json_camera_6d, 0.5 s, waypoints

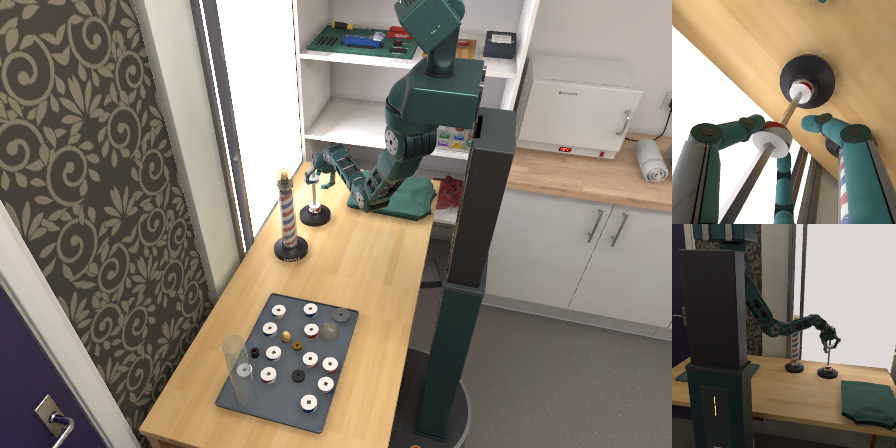R -75 -172 1898, -36 56 75, -8 78 -62, 51, tips 0 -35 152, 28 16 152, -30 17 153. Base. Camera 1271, -1 -77 -64
{"arm": {"position": [-0.075, -0.172, 1.898], "rotation": [0.930, 0.281, 0.238, -0.079, 0.783, -0.617], "gripper": 0.051, "thumb": [0.000, -0.035, 0.152], "index": [0.028, 0.016, 0.152], "middle": [-0.030, 0.017, 0.153]}, "base": [0.000, 0.000, 0.000]}

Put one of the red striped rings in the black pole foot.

{"arm": {"position": [-0.074, -0.094, 1.963], "rotation": [0.930, 0.281, 0.238, -0.080, 0.784, -0.616], "gripper": 0.048, "thumb": [0.000, -0.032, 0.152], "index": [0.028, 0.016, 0.152], "middle": [-0.029, 0.016, 0.152]}, "base": [0.000, 0.000, -0.001]}
